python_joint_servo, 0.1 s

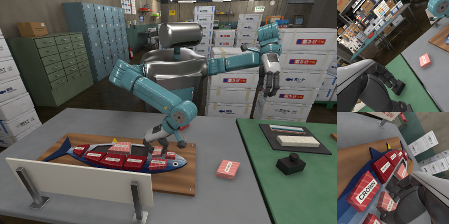R joints 126 17 -126 68 117 -110 152, 548 -229 39, -22 11 -97, -45 -89 0, 30, tips 15 21 125, 21 66 126, 5 67 125. L joints 127 48 -76 100 88 -85 34, 575 202 242, 1 0 -100, -94 34 -1, 45, tips 15 -16 124, 21 -77 126, 4 -77 126. Torso joints 151. Base. Camera 1062 -334 492, -84 25 -48, 30 95 -2
right.servo_j([2.196, 0.292, -2.200, 1.193, 2.038, -1.924, 2.660])
right.gripper.move(0.030)
right.move_thumb(0.015, 0.021, 0.125)
right.move_index(0.021, 0.066, 0.126)
right.move_middle(0.005, 0.067, 0.125)
left.servo_j([2.210, 0.843, -1.331, 1.745, 1.535, -1.477, 0.588])
left.gripper.move(0.045)
left.move_thumb(0.015, -0.016, 0.124)
left.move_index(0.021, -0.077, 0.126)
left.move_middle(0.004, -0.077, 0.126)
torso.move(0.151)
base.move(0.000, 0.000, 0.000)

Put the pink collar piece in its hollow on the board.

right.servo_j([2.193, 0.291, -2.200, 1.190, 2.037, -1.921, 2.659])
right.gripper.move(0.015)
right.move_thumb(0.016, 0.026, 0.124)
right.move_index(0.021, 0.063, 0.125)
right.move_middle(0.005, 0.065, 0.125)
left.servo_j([2.210, 0.843, -1.331, 1.744, 1.535, -1.477, 0.587])
